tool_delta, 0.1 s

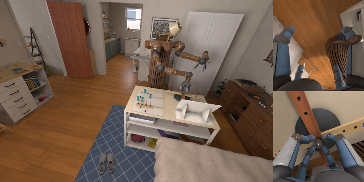R 764 880 1448, 0 100 0, -8 0 100, 37, tips 0 -28 179, 29 0 179, 0 28 179, -29 0 178. L 1246 711 2052, 0 100 0, 6 0 -100, 195, tips 0 110 179, 110 0 179, 0 -110 179, -110 0 179. Base. Camera 1790, 3 53 85, 100 -6 0

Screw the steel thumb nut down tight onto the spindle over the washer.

R499500499500500453499t500500499i500500500r500500500 L500500500 B500500500
